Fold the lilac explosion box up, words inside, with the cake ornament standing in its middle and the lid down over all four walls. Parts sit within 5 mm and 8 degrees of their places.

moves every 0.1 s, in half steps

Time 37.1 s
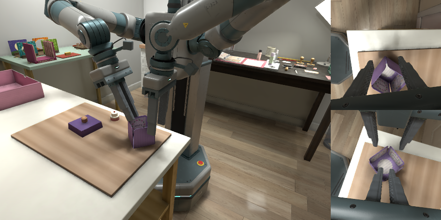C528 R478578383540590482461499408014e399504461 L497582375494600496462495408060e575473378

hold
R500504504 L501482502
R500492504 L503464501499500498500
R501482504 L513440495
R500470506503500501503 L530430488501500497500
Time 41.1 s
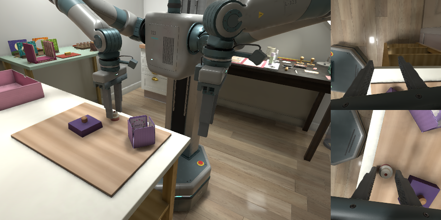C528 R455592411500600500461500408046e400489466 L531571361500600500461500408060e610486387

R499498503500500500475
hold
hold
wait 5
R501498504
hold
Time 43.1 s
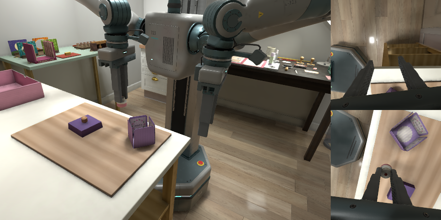C528 R467571399500600501461501408023e412481463 L531571361500600500461500408060e610486387

R584494413
R579498417498500501500
R573498424
R558498439
R541498456
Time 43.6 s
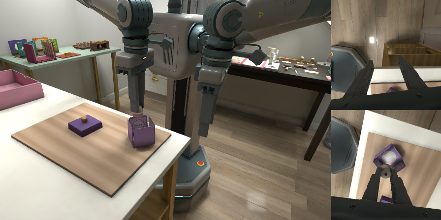C528 R483570383500600501461501408023e431488451 L531571361500600500461500408060e610486387

R523500476
hold
hold
hold
hold
R499512503
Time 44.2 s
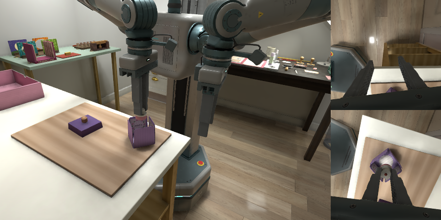C528 R485571380500600500461500408023e435490449 L531571361500600500461500408060e610486387

R499530503
R499552503
R499564503
R501570502
R501570502
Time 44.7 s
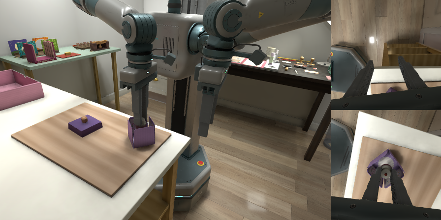C528 R484581380500600500461500408023e434495447 L531571361500600500461500408060e610486387

R501562502e504536488
R499550503e505528490
R500534504e504518494
R500522504
hold
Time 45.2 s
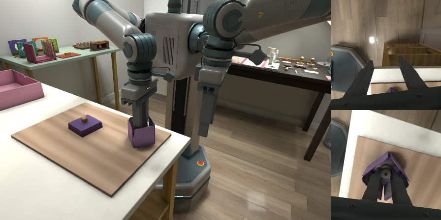C528 R485591380500600500461500408023e434500445 L531571361500600500461500408060e610486387

R499504503500500500506
hold
hold
hold
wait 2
R499476503
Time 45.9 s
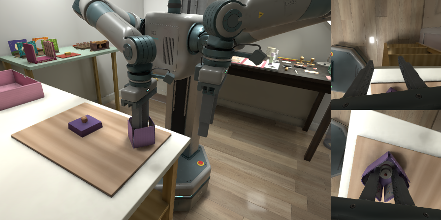C528 R484592380500600500461500408029e434500445 L531571361500600500461500408060e610486387

R499452503
R499420503
R497402503500498500500
R477404511500490500500
R447420519500480500503
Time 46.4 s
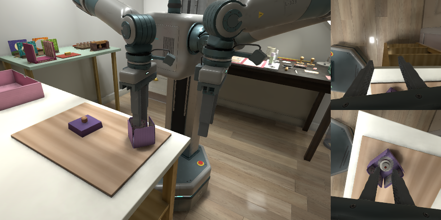C528 R484577380500600500463500407029e434493448 L531571361500600500461500408060e610486387

R412452528500468500500
R389478535500460500504
R377496537500454500500e399502544
R373504539500452500504e400508546
R373504539500452500500e403510549
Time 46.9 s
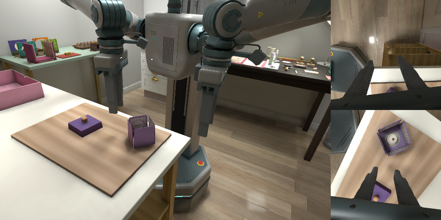C528 R462572386500600500489500401040e415490457 L531571361500600500461500408060e610486387

R373506539500454500505
R380516538500462500500
R391530534501472502500
R414538527501484502500
R439534520501492502500
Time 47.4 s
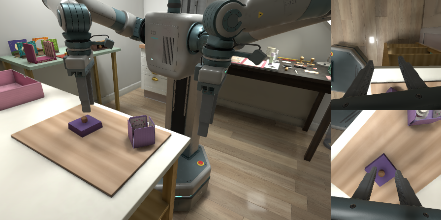C528 R438576393500600499515499401045e397494467 L531571361500600500461500408060e610486387

R466522513
R486510508
hold
hold
R499512503
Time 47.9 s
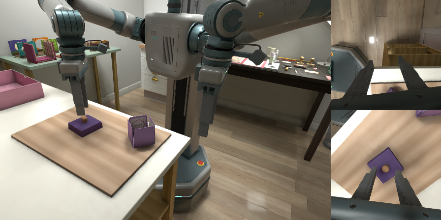C528 R434579394500600500516500401045e394496468 L531571361500600500461500408060e610486387

R499528503
R499540503
R499542503
R501538502
R501532502
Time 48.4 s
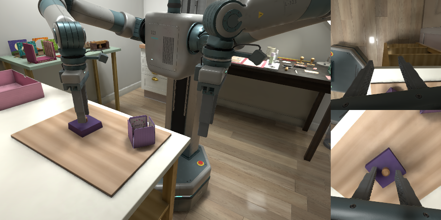C528 R434587394500600500516500401045e393500467 L531571361500600500461500408060e610486387

R501520504
R500510504
hold
R499498503500500500472
hold
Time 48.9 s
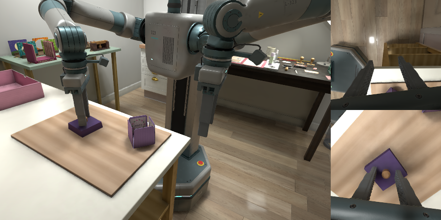C528 R434590394500600500516500401030e393502467 L531571361500600500461500408060e610486387

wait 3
R499498503500500500497
hold
hold
R504482500500504500500e508488499
R509462501500508500500e514476497
R516432498500514500500e519460499
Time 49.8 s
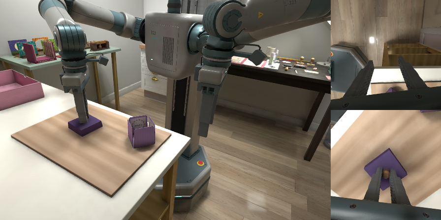C528 R434588394500600500514500401019e394500467 L531571361500600500461500408060e610486387

R525410497500520500500e525452499 Le496504495
R539400491500526500500e539446491
R561406485500532500500e555448481
R584430478500536500500e569460467
R604458474500538500500e581474455
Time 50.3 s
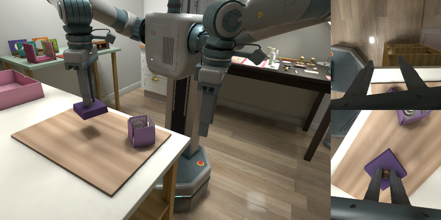C528 R443570391500600500496500400019e402489465 L531571361500600500461500408060e610487387

R615482470500538500500e590486450
R619494469500538500500
R615498470500536500500
R603498473498532501500
R582498479497526499500
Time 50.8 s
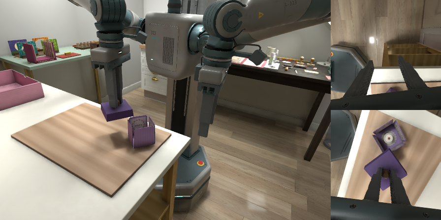C528 R467568385499600501469501405019e421487455 L531571361500600500461500408060e610487387

R559498486497520499500
R534498493
hold
hold
hold
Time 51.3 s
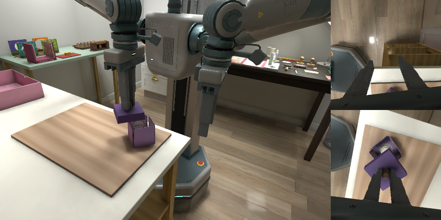C528 R475568383500600500461500408019e427487452 L531571361500600500461500408060e610487387

hold
R511500500
R523500498
R538502494
R546502493
R545502493
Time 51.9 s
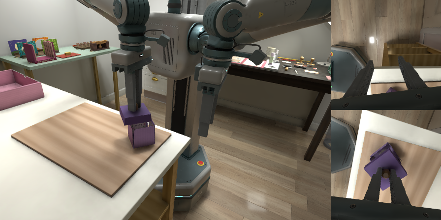C528 R481568381500600500461500408019e431488450 L531571361500600500461500408060e610487387

R536504494
R521508498
R509514501
R501520502
R501522502
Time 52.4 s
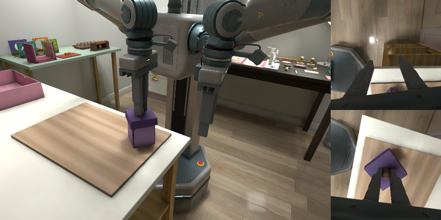C528 R485571380500600500461500408019e435490449 L531571361500600500461500408060e610487387

R501522502
R501522504
R500522504
R500522504
R499518503
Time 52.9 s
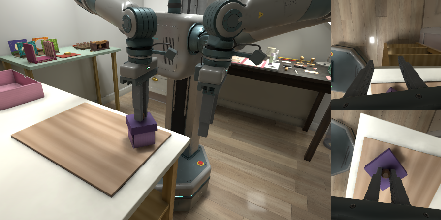C528 R485576380500600500461500408019e435492448 L531571361500600500461500408060e610487387

R499512503
R501506502
hold
hold
R500502504500500500519
R500500504
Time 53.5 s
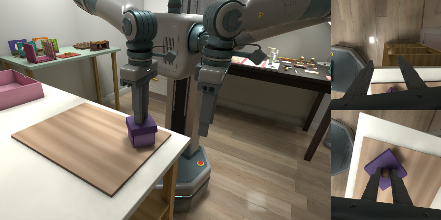C528 R485578380500600500461500408038e435493447 L531571361500600500461500408060e610487387

hold
hold
R501496502
hold
hold
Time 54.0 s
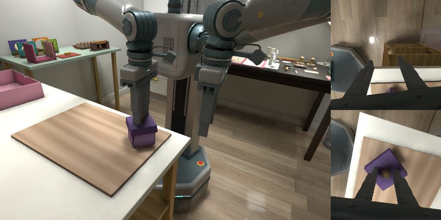C528 R485578380500600500461500408038e435493447 L531571361500600500461500408060e610487387

hold
hold
R500478504
R498456505
R488428509e501462514
R474414515
